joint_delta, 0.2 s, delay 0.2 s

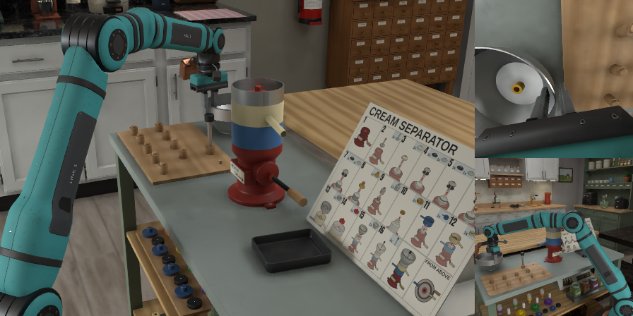R joints -52 29 75 0 76 -56, 602 689 79, 0 0 -100, -95 -31 0, 20. Base. Camera 255 -1056 646, 22 90 -38, 97 -24 0

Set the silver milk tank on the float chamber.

R500500499500501500480 B500500500
